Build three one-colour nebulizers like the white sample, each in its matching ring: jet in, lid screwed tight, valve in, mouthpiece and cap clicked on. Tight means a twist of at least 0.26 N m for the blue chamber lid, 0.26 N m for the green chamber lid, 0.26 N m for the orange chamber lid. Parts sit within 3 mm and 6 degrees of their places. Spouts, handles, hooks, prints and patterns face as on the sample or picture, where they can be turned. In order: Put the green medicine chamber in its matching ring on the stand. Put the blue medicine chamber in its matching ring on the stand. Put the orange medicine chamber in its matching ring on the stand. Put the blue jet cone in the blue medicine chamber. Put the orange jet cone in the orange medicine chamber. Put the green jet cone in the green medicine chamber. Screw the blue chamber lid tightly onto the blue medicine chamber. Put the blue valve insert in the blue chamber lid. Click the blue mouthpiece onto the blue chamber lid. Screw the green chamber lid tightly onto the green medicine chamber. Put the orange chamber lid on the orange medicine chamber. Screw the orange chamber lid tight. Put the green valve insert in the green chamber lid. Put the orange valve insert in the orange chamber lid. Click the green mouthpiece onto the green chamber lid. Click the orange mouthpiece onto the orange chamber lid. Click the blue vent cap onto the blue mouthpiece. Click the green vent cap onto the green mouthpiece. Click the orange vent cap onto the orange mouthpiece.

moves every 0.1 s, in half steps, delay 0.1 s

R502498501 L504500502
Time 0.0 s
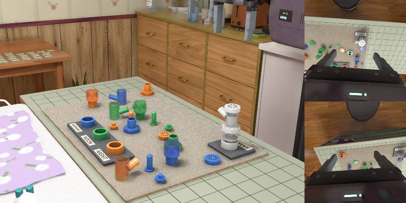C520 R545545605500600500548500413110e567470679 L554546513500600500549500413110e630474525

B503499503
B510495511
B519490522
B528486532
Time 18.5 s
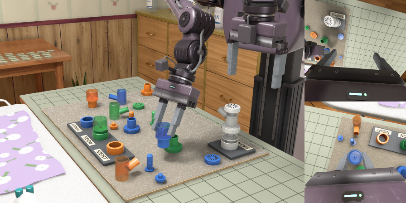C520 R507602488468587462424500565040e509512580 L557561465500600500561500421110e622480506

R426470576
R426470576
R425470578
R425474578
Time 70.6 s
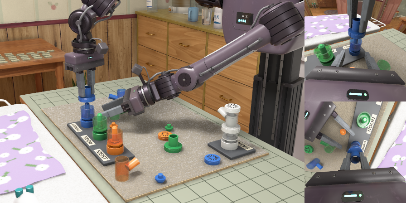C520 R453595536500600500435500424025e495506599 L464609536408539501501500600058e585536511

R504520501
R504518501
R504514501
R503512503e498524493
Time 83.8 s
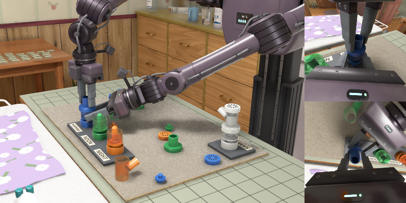C520 R453602536500600500577500436035e493516599 L453611536408539501501499600040e581544518

R504498501500398500500e510484490
R504498501500398500500
R504498504500396500500e506500491
R504498501499396501500
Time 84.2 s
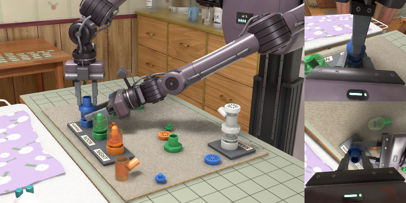C520 R453602536500600500600500509035e494512598 L453611536408539501501500600040e580544518

R503498503500398500500e505508489
R504498501500398500500e504512490
R504500501500398500500e504510490
R504498501500396500500e505508489
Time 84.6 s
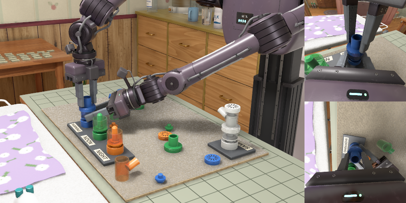C520 R453603536500600500564500576035e494512598 L453611536408539501501499600040e581544518

R504498501499396501500e503508491
R506498503499396501500
R504498504500396500500e504508490
R503498503500398500500e504516487
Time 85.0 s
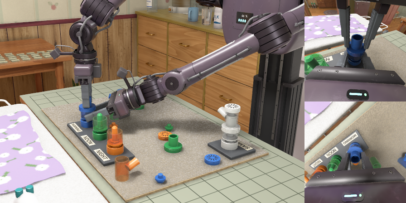C520 R453602537500600500491500600035e493511599 L453611536408539501501500600040e580544518

R504500501500398500500e504512490
R504498501500396500500
R504498501500396500500e506504491
R504496501499398501500e503510491
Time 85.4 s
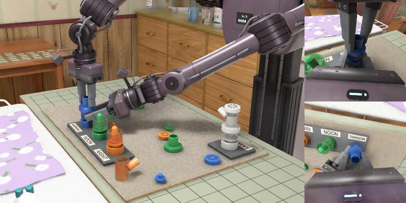C520 R453603536500600500423500564035e494512598 L453611536408539501501500600040e581544518

R503498503499398501500e503510491
R503498503500396500500e504510490
R503498503500396500500e505506489
R504498501500398500500e505506489
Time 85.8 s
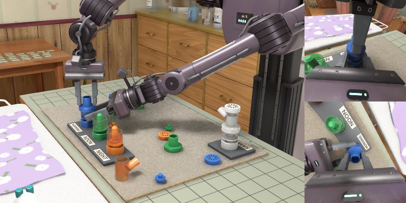C520 R453602536500600500400500491035e493512599 L453611536408539501501500600040e581544518

R506498503500402500500e504510490
R506498503500422500500
R504500501500444500500
R504498501500472500500
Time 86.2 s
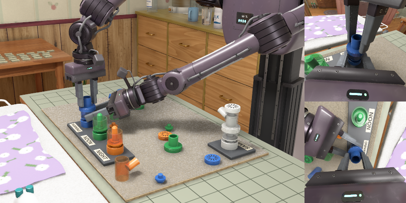C520 R453603536501600500427500432035e493512599 L453611536408539501501500600040e581544518

R504498501500492500500
hold
R503498503501500501486
hold
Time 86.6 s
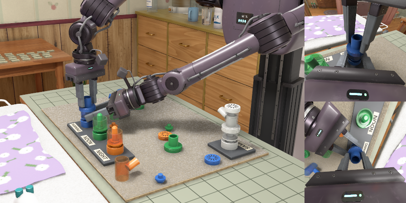C520 R453603536501600500432500426035e494511598 L453611536408539501501500600040e581544518

R504498501
hold
hold
hold
R506498503499504501493
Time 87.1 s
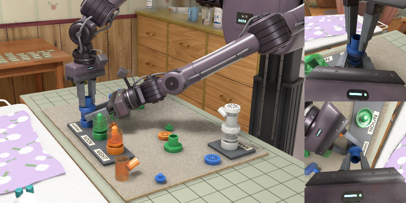C520 R453602536500600500433500426026e494511598 L453611536408539501501500600040e581544518

R504502501499516501504
R504504501500534500500
R504506501500566500500
R504506501500594500500
